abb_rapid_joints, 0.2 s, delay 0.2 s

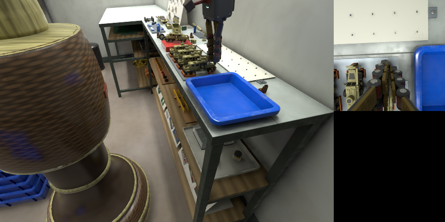R joints 1 9 51 87 1 24 -1, 582 -3 845, 14 1 -99, -1 -100 -1, 2. Torso joints 222. Base. Camera 303 -500 1052, 16 77 -62, 97 -23 -4
MoveAbsJ [0.7,9.1,51.2,87.1,1.1,24.2,-1.2], vmax, fine, tool0;
g_MoveTo 2.2;
Set_torso [222.3];
Set_base [0.0,0.0,0.0];

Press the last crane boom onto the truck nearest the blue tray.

MoveAbsJ [0.6,9.3,51.4,87.0,1.2,23.8,-1.2], vmax, fine, tool0;
g_MoveTo 0.0;
Set_base [0.1,0.0,0.0];
